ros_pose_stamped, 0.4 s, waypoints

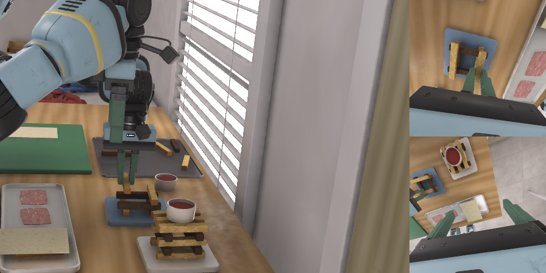R 434 -316 278, 0 0 -100, -1 -100 0, 110. L 478 -56 84, 0 0 -100, -100 -3 0, 14. Base. Camera 378 -1410 589, 18 94 -28, 98 -16 10
right_pose: {position: {x: 0.4339, y: -0.3158, z: 0.2778}, orientation: {x: 1.000, y: -0.005, z: -0.002, w: 0.000}}
right_gripper: {position: 0.1100}
left_pose: {position: {x: 0.4782, y: -0.0560, z: 0.0836}, orientation: {x: 0.718, y: -0.696, z: -0.002, w: 0.000}}
left_gripper: {position: 0.0137}
base: {forward: 0.0000, left: 0.0000, turn_left: 0.000}

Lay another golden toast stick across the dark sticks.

right_pose: {position: {x: 0.4341, y: -0.3157, z: 0.2777}, orientation: {x: 1.000, y: -0.005, z: -0.002, w: 0.001}}
left_pose: {position: {x: 0.4774, y: -0.0562, z: 0.0692}, orientation: {x: 0.715, y: -0.699, z: 0.004, w: -0.002}}
left_gripper: {position: 0.0117}
base: {forward: -0.0001, left: 0.0000, turn_left: 0.000}
